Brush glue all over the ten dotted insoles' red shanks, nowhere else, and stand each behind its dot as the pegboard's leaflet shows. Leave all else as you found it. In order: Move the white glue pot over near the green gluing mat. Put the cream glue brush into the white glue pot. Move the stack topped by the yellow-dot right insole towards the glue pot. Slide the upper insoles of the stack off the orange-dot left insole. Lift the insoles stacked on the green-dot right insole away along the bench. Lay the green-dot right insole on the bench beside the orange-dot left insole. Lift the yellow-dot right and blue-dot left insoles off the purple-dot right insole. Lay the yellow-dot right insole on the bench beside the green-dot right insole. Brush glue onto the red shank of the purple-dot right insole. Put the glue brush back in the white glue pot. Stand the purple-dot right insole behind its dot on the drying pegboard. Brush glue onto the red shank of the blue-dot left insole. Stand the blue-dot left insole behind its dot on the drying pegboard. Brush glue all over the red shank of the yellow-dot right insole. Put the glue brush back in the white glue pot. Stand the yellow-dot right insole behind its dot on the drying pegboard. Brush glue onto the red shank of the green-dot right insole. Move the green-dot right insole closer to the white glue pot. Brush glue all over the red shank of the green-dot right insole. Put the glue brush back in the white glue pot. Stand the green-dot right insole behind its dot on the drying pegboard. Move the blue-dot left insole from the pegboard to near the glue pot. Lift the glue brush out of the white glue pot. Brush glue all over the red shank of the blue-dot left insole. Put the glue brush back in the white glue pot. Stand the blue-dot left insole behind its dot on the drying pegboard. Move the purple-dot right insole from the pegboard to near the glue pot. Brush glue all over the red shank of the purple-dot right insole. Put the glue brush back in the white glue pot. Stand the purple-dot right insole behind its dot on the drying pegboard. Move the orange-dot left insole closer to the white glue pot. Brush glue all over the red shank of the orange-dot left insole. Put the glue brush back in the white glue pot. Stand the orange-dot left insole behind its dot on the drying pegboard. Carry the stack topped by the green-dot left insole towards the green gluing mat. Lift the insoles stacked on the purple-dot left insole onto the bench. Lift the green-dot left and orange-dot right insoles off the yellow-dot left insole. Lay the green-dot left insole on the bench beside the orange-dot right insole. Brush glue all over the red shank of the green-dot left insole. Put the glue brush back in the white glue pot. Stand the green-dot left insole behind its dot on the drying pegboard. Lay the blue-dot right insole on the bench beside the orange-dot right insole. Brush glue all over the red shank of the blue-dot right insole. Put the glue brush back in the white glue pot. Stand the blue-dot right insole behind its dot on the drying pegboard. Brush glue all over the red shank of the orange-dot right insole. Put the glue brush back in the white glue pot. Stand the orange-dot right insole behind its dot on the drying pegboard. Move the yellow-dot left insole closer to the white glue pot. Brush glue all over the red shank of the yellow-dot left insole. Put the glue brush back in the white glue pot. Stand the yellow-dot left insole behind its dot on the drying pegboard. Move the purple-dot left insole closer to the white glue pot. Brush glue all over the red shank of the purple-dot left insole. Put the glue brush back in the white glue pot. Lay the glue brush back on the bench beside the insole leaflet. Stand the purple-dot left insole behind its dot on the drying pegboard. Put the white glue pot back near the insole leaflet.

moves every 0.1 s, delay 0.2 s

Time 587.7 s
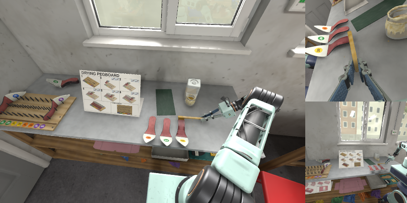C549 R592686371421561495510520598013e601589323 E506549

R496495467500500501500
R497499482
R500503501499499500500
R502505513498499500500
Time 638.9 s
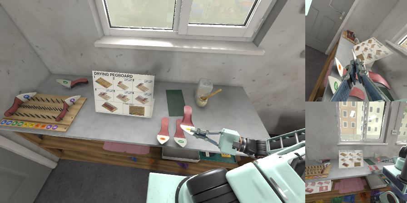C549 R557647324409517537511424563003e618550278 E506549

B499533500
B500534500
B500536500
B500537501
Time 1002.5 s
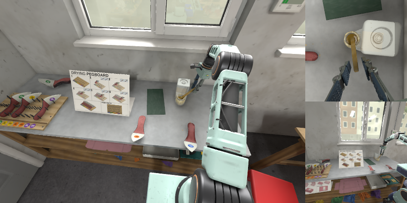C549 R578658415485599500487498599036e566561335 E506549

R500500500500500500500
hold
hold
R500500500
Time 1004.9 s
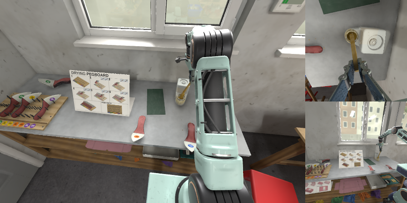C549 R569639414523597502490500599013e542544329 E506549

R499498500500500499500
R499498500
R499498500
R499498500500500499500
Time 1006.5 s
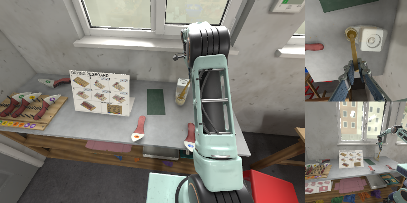C549 R567634414528596502490501599013e539542328 E506549

R499498500
R499498499
R499498499
R499498500501500499500
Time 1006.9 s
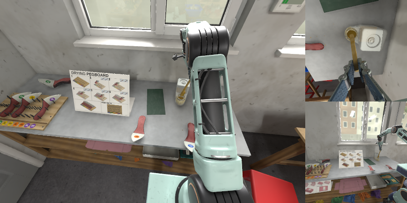C549 R567633414529596502490501599013e539542328 E506549

R499498500
R499497500
R499497500
R499498500
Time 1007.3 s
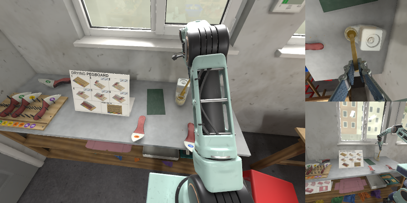C549 R566632413530595503490500599013e538541327 E506549

R498498500500500499500
R498498500
R499498500
R500498500500500499500
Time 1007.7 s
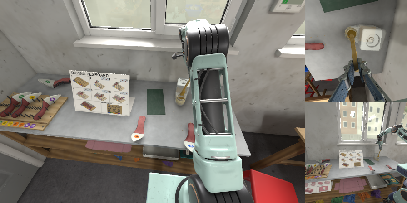C549 R566631413530595503490500599013e537541327 E506549

R500498500
R499497499
R501493496500501502500
R505491491501501504500
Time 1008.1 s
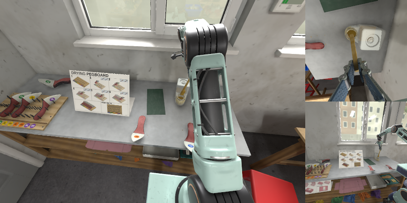C549 R566631413531595503490500599013e537541326 E506549

R511499480502502510500
R514509469503503516500
R517514465504503518500
R517516465504503518500
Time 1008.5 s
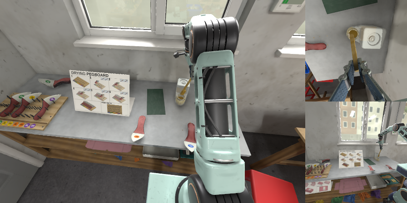C549 R568629409525597504492498600013e541535322 E506549

R517518465503503518500
R517520465502503518500
R518521465501504518500
R518522464501504518500
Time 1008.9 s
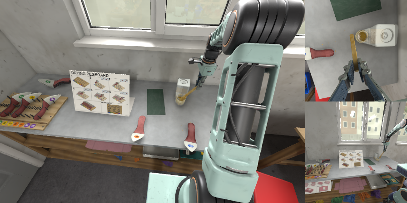C549 R575636393498600509498491600013e555526312 E506549

R518523465502503519500
R518525465501503519500
R518527465501503518500
R517527465501503518500
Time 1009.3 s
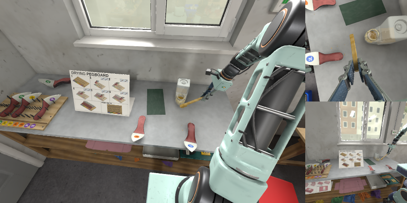C549 R583645378471595513507489599013e572526306 E506549

R517528464500503518500
R518530464500502518500
R518532464500502518500
R518532465499502518500
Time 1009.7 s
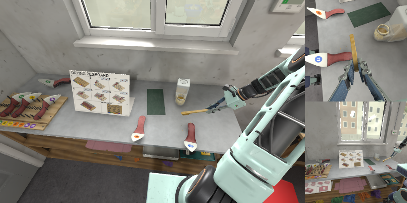C549 R591657363447584515514491599013e591535303 E506549

R517533465499502517500
R516533467499502516500
R512526475499502512500
R508519483499501508500
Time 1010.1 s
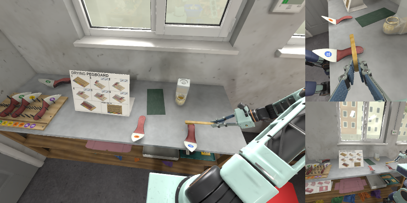C549 R599671347427566516519497598013e611555299 E506549

R503509492500500503500
hold
R500500500
hold
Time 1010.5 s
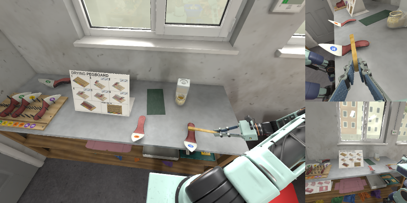C549 R603679340418555517521500598013e619569296 E506549

hold
hold
R500500500500500501500
hold
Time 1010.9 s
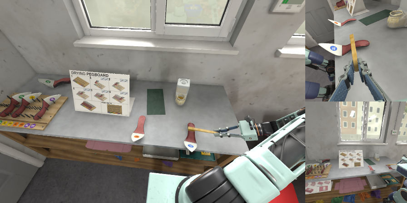C549 R603679340419556517521500598013e619569296 E506549

R502500502499500500500
R506501504497500500500
R511503508493500501500
R517505512490500503500
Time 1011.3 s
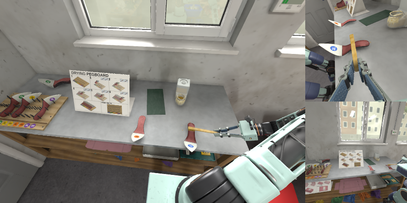C549 R603679340418555517521501598013e619569297 E506549

R519506514490500503500
R514505510492500502500
R508505506495500501500
R503509503
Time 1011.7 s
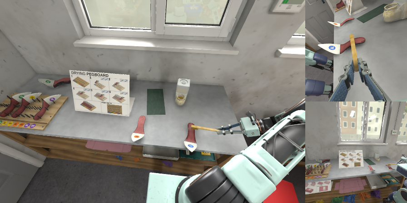C549 R610681345417555509520514597013e618580302 E506549

R501511501499500500500
R501508502
R501505507499500499500
R500505515498500499500
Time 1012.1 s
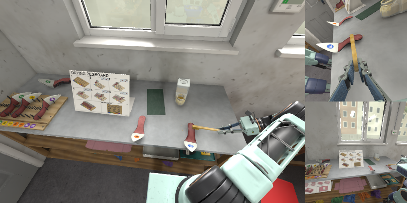C549 R612685346416554506519519596013e618587304 E506549

R500504519498500499500
R499504520498500500500
R499504520498500500500
R499505521500500499500
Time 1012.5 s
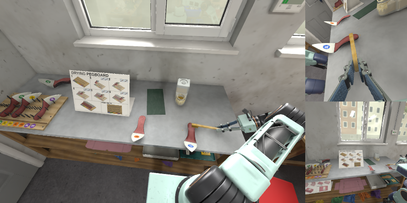C549 R612687352417555504519522596013e616593307 E506549

R500501512502501499500
R501493492503501499500
R501489474503501499500
R500491463502500500500
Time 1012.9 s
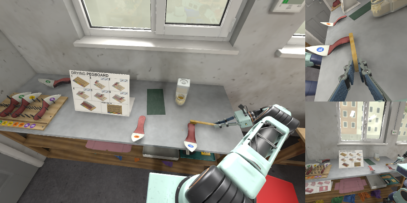C549 R612688359417556503519522596013e614600310 E506549

R500496469
R501501488499499500500
R501504505498499500500
R500505516497499500500
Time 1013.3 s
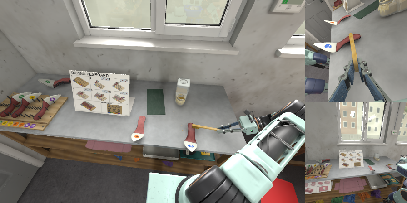C549 R612685347418556507521518596013e618585304 E506549

R499505520
R499505520498500500500
R500504520
R499504521500500499500
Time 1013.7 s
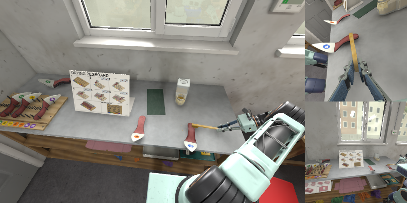C549 R612686351418556504519521596013e616591307 E506549

R500501512502500498500
R501494493503501499500
R501490474503501500500
R500491463
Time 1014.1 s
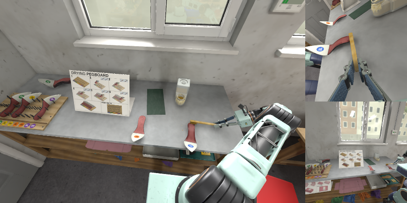C549 R612688359418558503519522596013e614598310 E506549

R499496469
R500501488
R501504505498499499500
R501505516497499499500
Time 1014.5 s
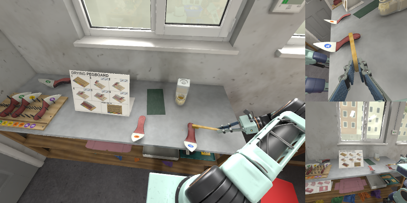C549 R612685347419558506521519596013e617584305 E506549

R500505520
R499505520498500500500
R499504520
R500504521500500499500
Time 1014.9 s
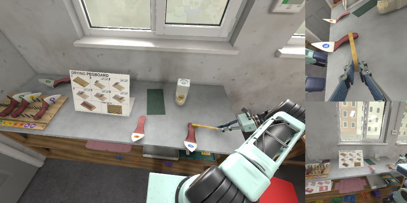C549 R613687352419559503519522596013e616590308 E506549

R500501511502501499500
R500494492503501499500
R501489475503500499500
R501490464
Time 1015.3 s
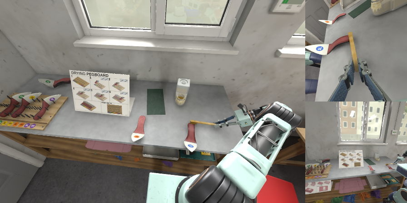C549 R612688359419559503519522596013e613596310 E506549

R500496468
R500501488
R501504506
R500505516498500500500
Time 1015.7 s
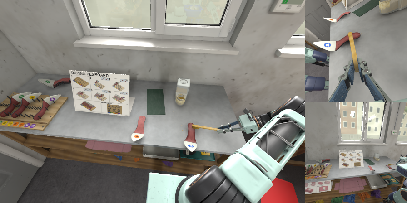C549 R612685347420560505520519596013e617582305 E506549

R500505520497500500500
R500504520497500500500
R499505520
R499505520501501499500
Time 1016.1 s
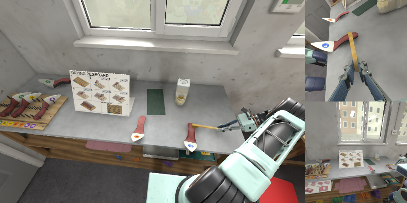C549 R613686352420560503519522596013e615588308 E506549

R500501511502500499500
R501493493502500499500
R501489475503501499500
R500491463
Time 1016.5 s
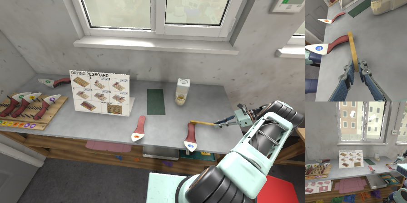C549 R612688359420561502519522596013e613595311 E506549

R499496467
R500501487499499500500
R501504506498498500500
R500505517498499500500
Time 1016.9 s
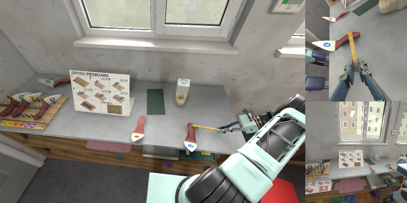C549 R612685347421561506521518596013e616580306 E506549

R500505520498500500500
R500504521497500500500
R499504521
R499505520501500499500
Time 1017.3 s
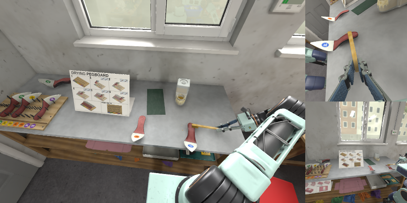C549 R613686352421561502519522596013e615587309 E506549

R500501511503501499500
R501494492503501499500
R501490474
R500491463502500499500
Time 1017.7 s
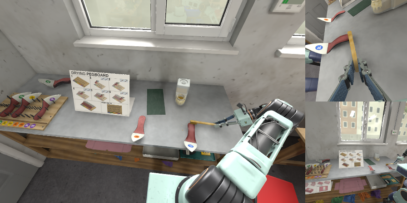C549 R612688359422562502519522596013e613593311 E506549

R499496469
R501500488499499500500
R501504506
R500506517497499500500
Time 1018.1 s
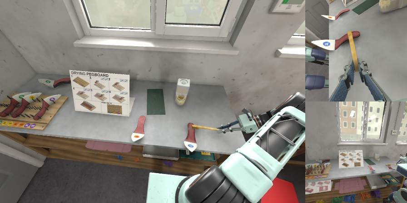C549 R612685348423563505521518596013e616579306 E506549

R500505520497500500500
R499504520498500500500
R499504520
R500504521500500499500
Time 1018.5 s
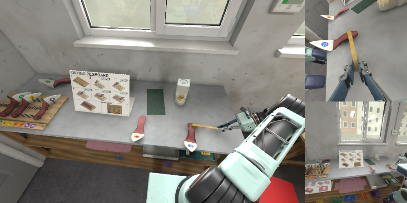C549 R613686351423563501519522596013e614585309 E506549

R499501512502500499500
R495492492503501499500
R492486474506501498500
R489489462513500497500
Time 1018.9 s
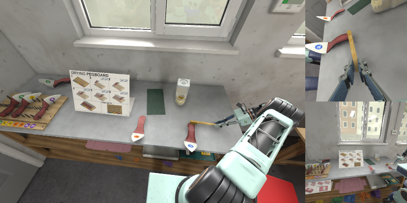C549 R612688359423564500519522596013e612591312 E506549

R487494457518499496500e512450461
R487495460517499496500e511461461
R492496478e506482479
R498499494502499500500e502497495
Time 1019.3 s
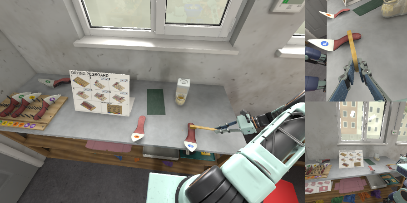C549 R608684347425566511521507598013e616569301 E506549

hold
hold
hold
hold
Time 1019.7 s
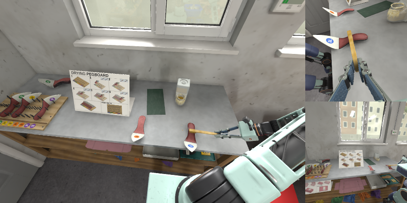C549 R606683339427566518520495598013e617564295 E506549

hold
R501500500
hold
hold
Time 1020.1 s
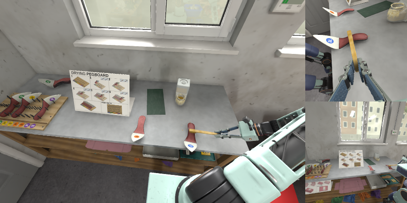C549 R606683339427566518520495598013e617564295 E506549

R511503512489500503500
R522506523479500505500
R518507522481500504500
R508505512491500501500
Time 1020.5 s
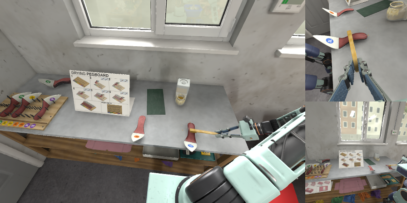C549 R608683342426566515521501598013e617567299 E506549

R502504509497500500500
R500505515497501500500
R499505521497500500500
R499504520498500500500
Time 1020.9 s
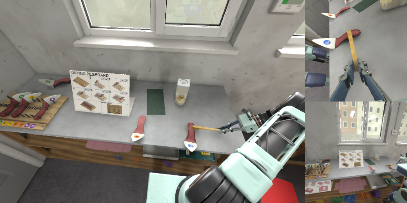C549 R613685348424565502519520596013e615581307 E506549

R499504520499500499500
R500504520501500499500
R500500508502500499500
R500492488503500499500
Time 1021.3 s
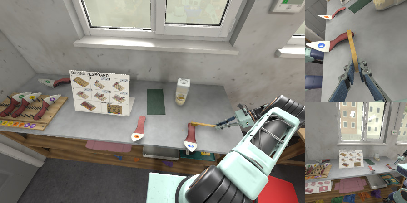C549 R613687357424565499519523595013e612588312 E506549

R501489471503501499500
R500492462502500500500
R500497472
R501502492499499500500
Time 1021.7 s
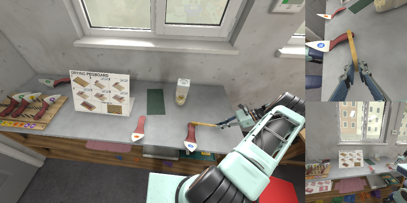C549 R613685354425566503520519596013e614581309 E506549

R500504509498499500500
R499505518497500500500
R499505520497500499500
R500504520498500499500
